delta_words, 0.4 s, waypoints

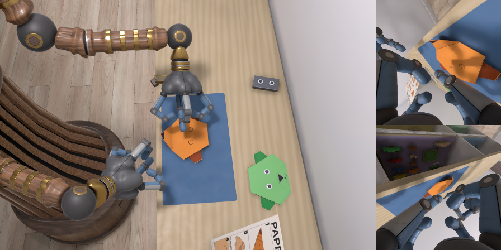R -179 995 415, 47 62 63, 38 -79 49, 14, tips 0 0 179, 34 0 132, 0 34 132, -34 0 132. L -76 1009 537, 1 62 -79, -25 76 60, 15, tips 0 0 179, 34 0 132, 0 -34 132, -34 0 132. Base. Camera 1077, -5 88 47, 100 6 0

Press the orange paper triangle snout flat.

R right 6 down 26 away 73 tipaway 0 open 1i500500500m500500500r501500500 L left 1 down 22 away 1 tipaway 0 open 1i500500500m500500500r500500500
